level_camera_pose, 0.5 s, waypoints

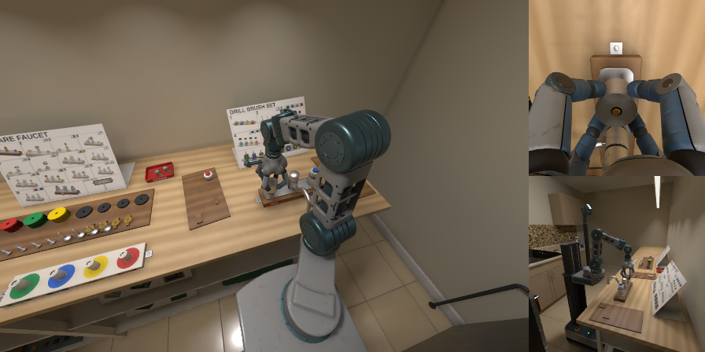R 32 581 500, 0 100 0, 48 0 88, 43, tips 0 -32 156, 31 0 157, 0 30 157, -31 0 157. Base. Head -16 47. Camera 683, 0 73 68, 100 0 0
R508645375500600500548500588043t500500500i500500500m500500500r500500500 B500500500 E500500

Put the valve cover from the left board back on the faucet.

R508651375500600500548500588028t500524489i462500479m500463479r538500479 E501500
